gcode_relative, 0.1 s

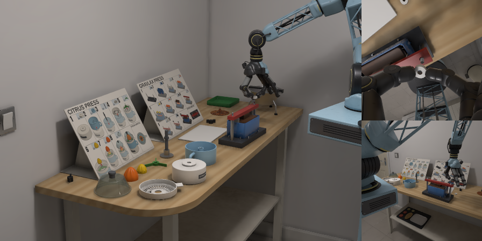R 662 -93 183, 0 0 -100, -32 -95 0, 15, tips 0 -23 158, 30 115 165, 0 16 160, -30 111 167. Base. Camera -857 1964 813, 67 -68 -28, -71 -70 0

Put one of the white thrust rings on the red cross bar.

G91 G1 X-3.0 Y0.2 Z-2.1 A0.0 B0.0 C0.0 S0.2
